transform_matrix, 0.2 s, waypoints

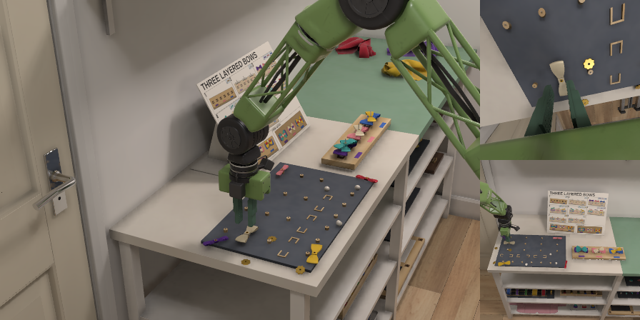R 793 238 44, 0 1 -100, -91 -42 0, 24. Base. Camera -325 1056 910, 72 -52 -45, -60 -80 -3
matrix: 0.424 -0.906 0.001 0.793 -0.906 -0.424 0.006 0.238 -0.005 -0.003 -1.000 0.044; gripper: 0.024
base: 0.000 0.000 0.000

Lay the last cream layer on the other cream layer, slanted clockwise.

matrix: 0.427 -0.904 0.003 0.792 -0.904 -0.427 0.003 0.237 -0.001 -0.003 -1.000 0.040
